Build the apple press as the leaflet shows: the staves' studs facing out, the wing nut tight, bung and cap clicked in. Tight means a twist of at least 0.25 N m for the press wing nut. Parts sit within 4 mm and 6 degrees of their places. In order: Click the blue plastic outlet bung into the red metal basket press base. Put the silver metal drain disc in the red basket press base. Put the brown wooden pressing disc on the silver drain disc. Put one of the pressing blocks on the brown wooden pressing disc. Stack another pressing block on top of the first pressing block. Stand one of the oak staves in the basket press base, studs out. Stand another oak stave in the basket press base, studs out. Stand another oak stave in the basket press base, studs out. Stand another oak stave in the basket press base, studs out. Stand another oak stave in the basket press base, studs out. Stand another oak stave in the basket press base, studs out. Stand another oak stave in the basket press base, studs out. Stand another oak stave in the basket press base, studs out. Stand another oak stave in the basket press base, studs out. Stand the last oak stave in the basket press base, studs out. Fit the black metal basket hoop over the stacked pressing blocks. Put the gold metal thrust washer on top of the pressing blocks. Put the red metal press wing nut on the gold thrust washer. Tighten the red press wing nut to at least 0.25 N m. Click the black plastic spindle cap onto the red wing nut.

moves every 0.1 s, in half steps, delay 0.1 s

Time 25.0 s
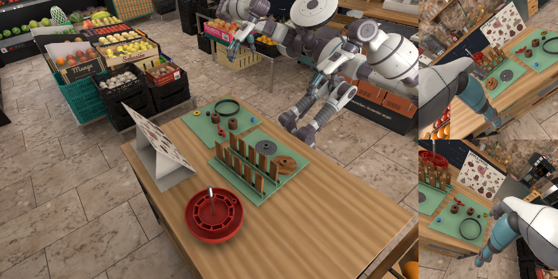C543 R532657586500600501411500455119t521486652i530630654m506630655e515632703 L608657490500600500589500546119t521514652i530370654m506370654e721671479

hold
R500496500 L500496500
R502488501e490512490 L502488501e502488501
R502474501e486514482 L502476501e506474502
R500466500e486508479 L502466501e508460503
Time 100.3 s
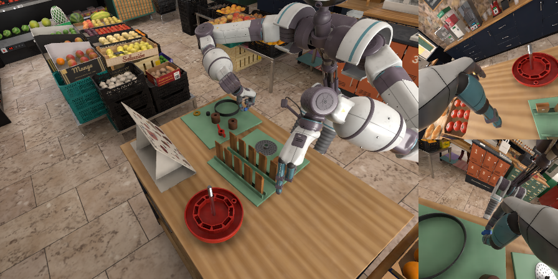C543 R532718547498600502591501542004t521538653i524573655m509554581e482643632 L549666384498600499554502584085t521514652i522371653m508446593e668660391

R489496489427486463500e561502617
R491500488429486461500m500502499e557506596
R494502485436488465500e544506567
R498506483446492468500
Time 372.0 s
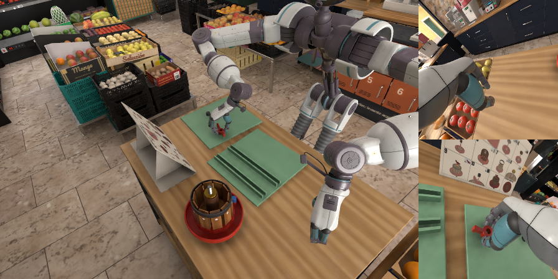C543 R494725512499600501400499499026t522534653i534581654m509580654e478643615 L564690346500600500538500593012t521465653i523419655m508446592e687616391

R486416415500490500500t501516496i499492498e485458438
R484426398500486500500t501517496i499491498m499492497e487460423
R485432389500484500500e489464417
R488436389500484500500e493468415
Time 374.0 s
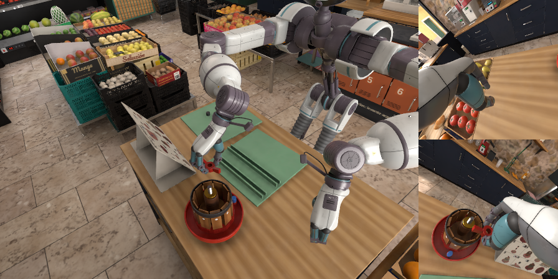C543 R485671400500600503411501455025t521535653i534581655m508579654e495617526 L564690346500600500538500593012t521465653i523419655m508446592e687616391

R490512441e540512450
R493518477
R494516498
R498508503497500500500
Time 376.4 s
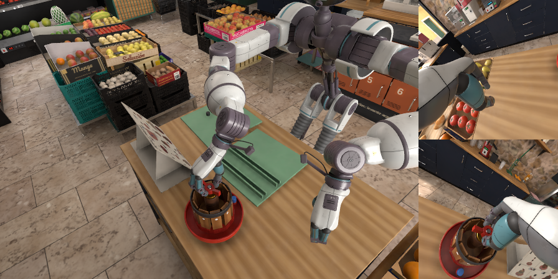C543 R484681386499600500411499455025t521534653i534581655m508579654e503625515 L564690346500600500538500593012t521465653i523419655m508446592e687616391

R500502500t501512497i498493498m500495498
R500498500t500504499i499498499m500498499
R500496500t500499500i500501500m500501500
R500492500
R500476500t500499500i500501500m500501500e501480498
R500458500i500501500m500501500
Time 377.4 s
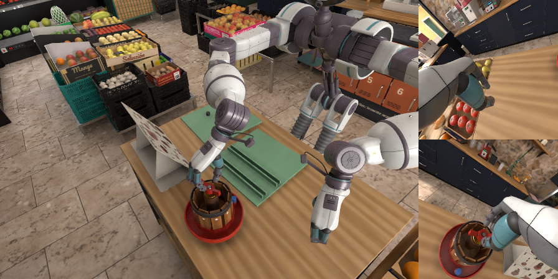C543 R484672386499600500411499455033t521530653i534585655m508584654e503619515 L564690346500600500538500593012t521465653i523419655m508446592e687616391

Rm501507500
hold
Ri499501500
Rt501500500i499501500
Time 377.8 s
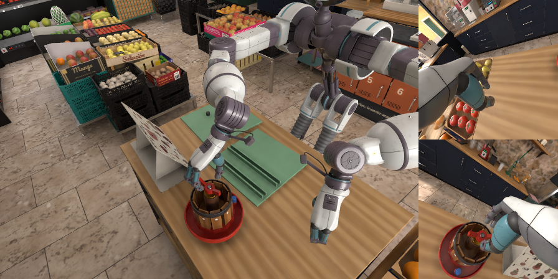C543 R484671386499600500411499455051t521522653i534594655m509594654e503619515 L564690346500600500538500593012t521465653i523419655m508446592e687616391

Rt519507501i500513500m500506502
Rt552533491i503541494m500526504
Rt565560472i503564481m499566493
Rt548579452i503563471m498574482
Rt503580443i501544470m497559475
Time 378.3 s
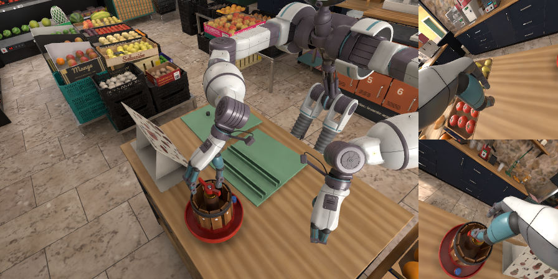C543 R484671386499600500411499455058t570548647i536632650m509622659e504619515 L564690346500600500538500593012t521465653i523419655m508446592e687616391

Rt485552461i501521481m498528482
Rt485524482i500505495m499513489
Rt494503500i496490510m499499501
Rt497483511i489453532m498454521
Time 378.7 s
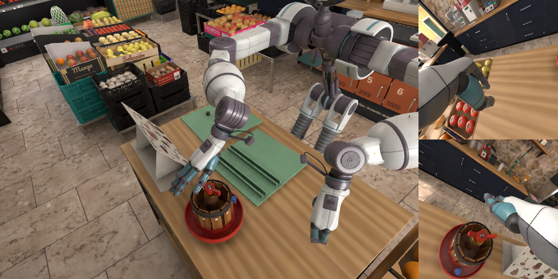C543 R484671386499600500411499455033t577625592i537676621m507682634e504619515 L564690346500600500538500593012t521465653i523419655m508446592e687616391

Rt486465516i488413534m500394507
Rt472450511i493404521m502384463
Rt462446497i499428502m503421439
Rt470463492
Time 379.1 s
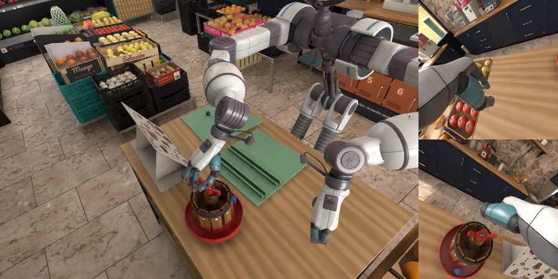C543 R484671386499600500411499455000t562595609i525597659m506582641e503619515 L564690346500600500538500593012t521465653i523419655m508446592e687616391

Rt482479495i501486497
Rt490496495i500496499
R497502498t496498498i500495499m500500499
R483508489t498498498i501494498
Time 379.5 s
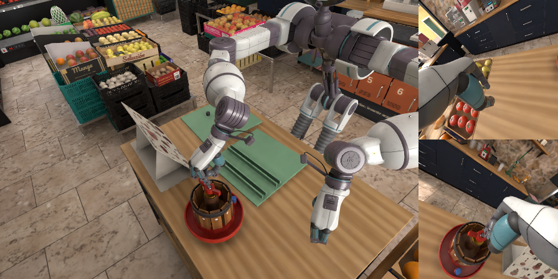C543 R484671386499600500411499455000t532557602i526562654m508554594e503619515 L564690346500600500538500593012t521465653i523419655m508446592e687616391

R466516481i500498499
R462530483501500498500t499499499i500498499
R466540491
R479534504i500501500e496512505
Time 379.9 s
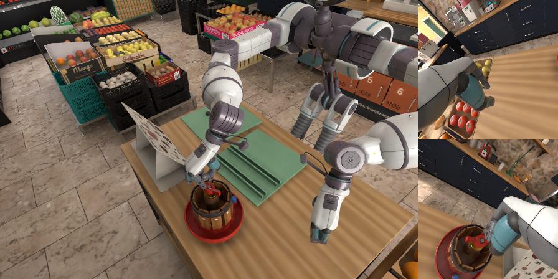C543 R479674383500600500411500455000t530554600i526560654m508555593e506621512 L564690346500600500538500593012t521465653i523419655m508446592e687616391

R489516517
R499500537
R506500553
R525500555
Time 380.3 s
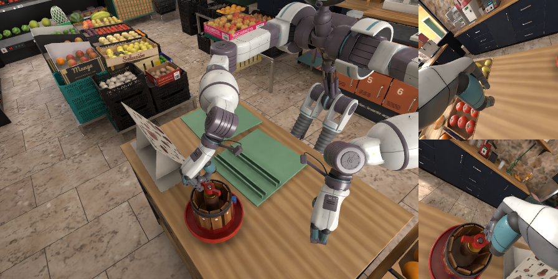C543 R476679386500600500411500455000t530554600i526559653m508555593e503623515 L564690346500600500538500593012t521465653i523419655m508446592e687616391

R543500546
R561502525e485492522
R567502502e504490495
R564500474e522494469
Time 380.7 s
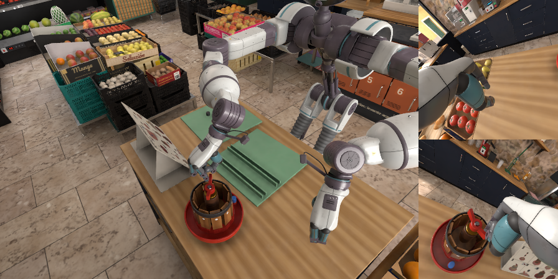C543 R483679396499600499411499455000t530554600i526560654m508555593e496623525 L564690346500600500538500593012t521465653i523419655m508446592e687616391

R552502454e536500452
R528504438i499502501
R504502434
R476504440
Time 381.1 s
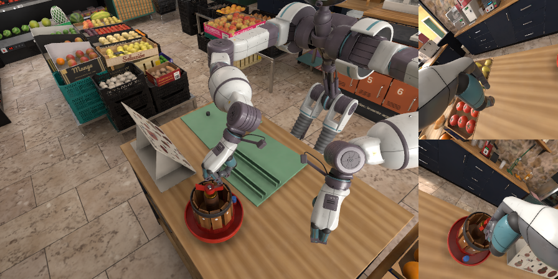C543 R494679388500600500411500455000t530554600i526560654m508555593e503622516 L564690346500600500538500593012t521465653i523419655m508446592e687616391

R454502451i500501500
R439500475
R433500498i500501500
R436500526e475496526
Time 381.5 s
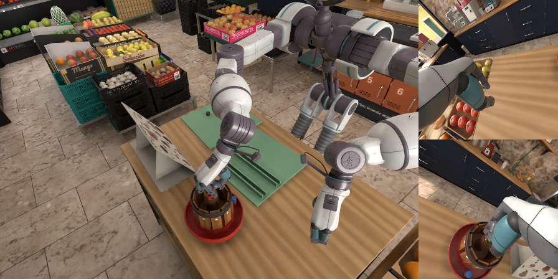C543 R487679378501600501411501455000t530554600i526559653m508555593e511624507 L564690346500600500538500593012t521465653i523419655m508446592e687616391

R448500546i499503501e456492547
R470498563
R494500569
R522498563
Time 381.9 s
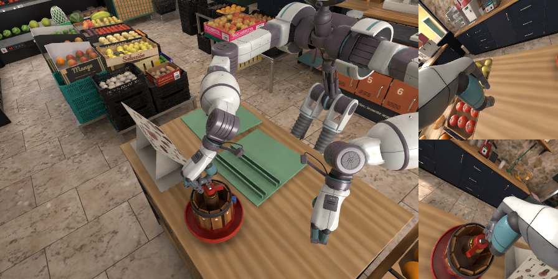C543 R477680386500600500411500455000t529554600i526561654m508555593e504624514 L564690346500600500538500593012t521465653i523419655m508446592e687616391

R546500549i500499500
R564500525i500498499e487490520
R568502500i500497499
R562500473i500498499
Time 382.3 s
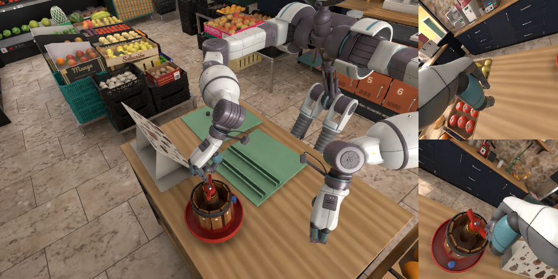C543 R484680396499600499411499455000t529554600i525563655m508555593e496623525 L564690346500600500538500593012t521465653i523419655m508446592e687616391

R548504452i499500500
R525504439i500499500
R502504433i500496499
R474502439i500496499e549500444
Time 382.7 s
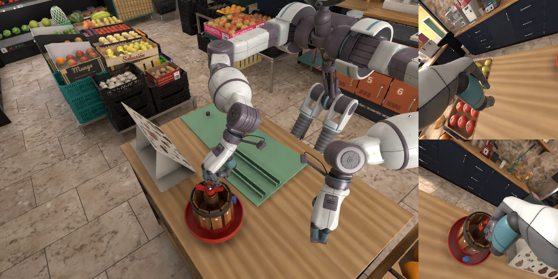C543 R494680388500600500411500455000t529554600i525562654m508555593e503623516 L564690346500600500538500593012t521465653i523419655m508446592e687616391

R454500451i500496499
R437498476
R433502501
R435500528
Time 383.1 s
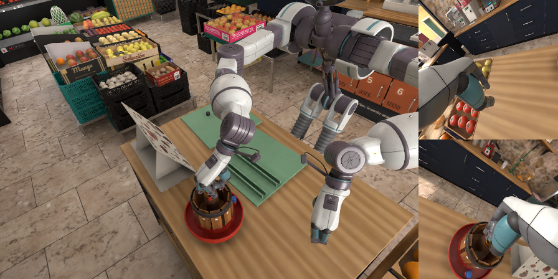C543 R487680378501600501411501455000t529554600i526557653m508555593e511624506 L564690346500600500538500593012t521465653i523419655m508446592e687616391

R449500549
R472500565i500501500e441492565
R498500570
R526500561
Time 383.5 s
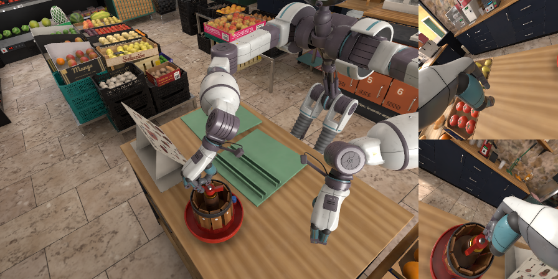C543 R476680386500600500411500455000t529554600i526557653m508555593e503624515 L564690346500600500538500593012t521465653i523419655m508446592e687616391

R547500547
R564502522i499501501
R568502498e507492491
R562502470e526492464
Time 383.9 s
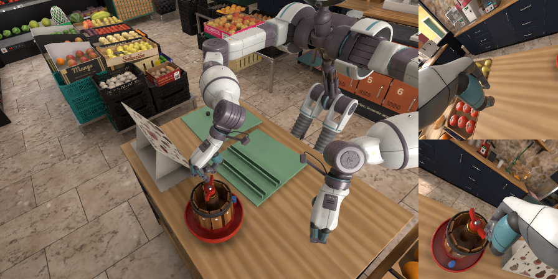C543 R484680396499600499411499455000t529554600i526560653m508555593e496624525 L564690346500600500538500593012t521465653i523419655m508446592e687616391

R547500450e538496448
R524504437e546504442
R499502433i500498499
R473502441i500498499
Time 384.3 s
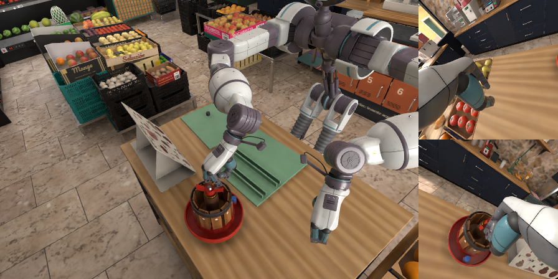C543 R494680388500600500411500455000t529554600i526560654m508555593e503623516 L564690346500600500538500593012t521465653i523419655m508446592e687616391

R453502456
R438500479i499502501
R433502501
R438500527e473498527
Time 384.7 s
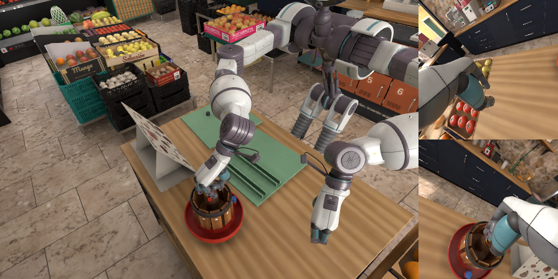C543 R486681378500600501411501455000t529554600i526557653m508555593e511625507 L564690346500600500538500593012t521465653i523419655m508446592e687616391

R452500548i500501500e453494550
R475500564e442494567
R500500568e443496569
R527498562i499502500e453492562
